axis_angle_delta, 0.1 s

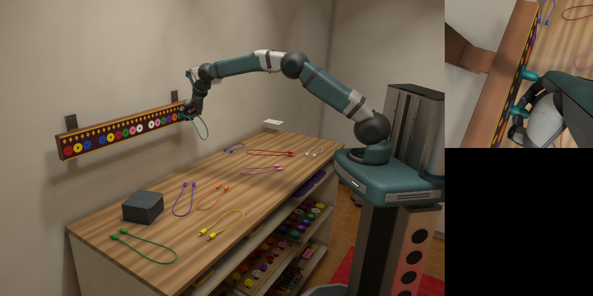R 689 -421 1102, 80 6 -60, -51 -47 -72, 1, tips 15 35 106, 18 58 109, 7 45 63. Base. Camera 710 968 1506, -13 -92 -37, -99 15 0

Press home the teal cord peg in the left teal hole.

position: 0.0 0.1 0.1; rotation: -0.29 0.31 0.90 0.6; gripper: 0.3; thumb: 0.2 -0.6 0.1; index: -0.1 0.7 -0.2; middle: 0.0 -0.2 0.8
base: 0.0 0.0 0.0
